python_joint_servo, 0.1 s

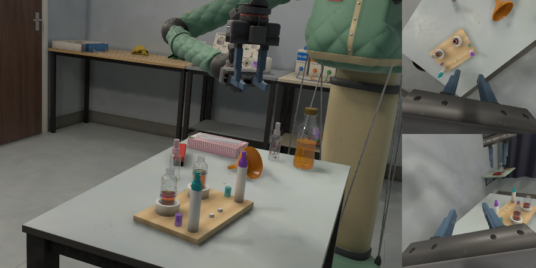R joints 48 51 -79 119 162 2 74, 653 -2 268, 40 91 -13, 91 -41 0, 60. L joints 98 31 -111 85 99 -74 -75, 886 143 327, -1 0 -100, -81 59 1, 40. Torso joints 795. Base. Camera 1727 757 449, -73 -64 -25, -67 73 9
right.servo_j([0.831, 0.882, -1.383, 2.084, 2.829, 0.043, 1.285])
right.gripper.move(0.060)
left.servo_j([1.710, 0.548, -1.943, 1.484, 1.722, -1.290, -1.305])
left.gripper.move(0.040)
torso.move(0.795)
base.move(0.000, 0.000, 0.000)

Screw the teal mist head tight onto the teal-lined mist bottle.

right.servo_j([0.914, 0.831, -1.384, 1.907, 2.685, -0.217, 1.476])
left.servo_j([1.691, 0.484, -1.939, 1.298, 1.755, -1.299, -1.191])
